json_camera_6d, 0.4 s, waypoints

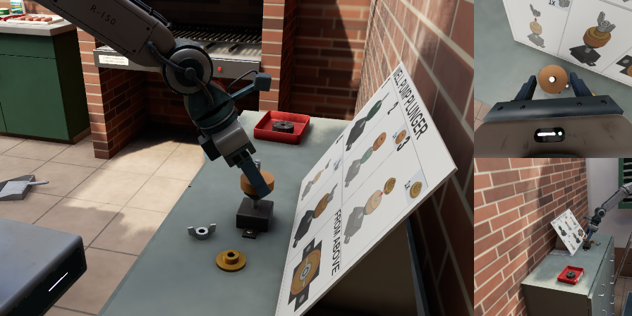R 31 33 717, 47 73 49, 24 43 -87, 69. Camera 432, 2 -90 -44
{"arm": {"position": [0.031, 0.033, 0.717], "rotation": [0.848, -0.529, -0.030, 0.236, 0.428, -0.872], "gripper": 0.069}}

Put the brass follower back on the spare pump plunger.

{"arm": {"position": [0.026, 0.023, 0.710], "rotation": [0.848, -0.529, -0.029, 0.237, 0.428, -0.872], "gripper": 0.070}}
